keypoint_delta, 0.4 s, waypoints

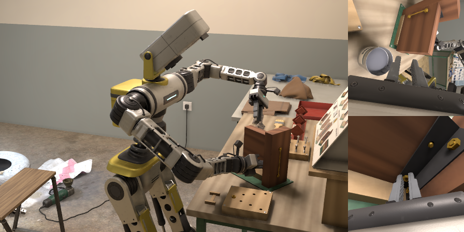R 376 776 1593, 89 21 42, 44 -68 -60, 12. L 378 660 1848, -17 64 -75, -57 -68 -45, 24. Base. Camera 1667, 0 33 94, 100 0 0

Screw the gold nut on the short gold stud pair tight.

R506492491480507529498520504 L500500500 B500500500
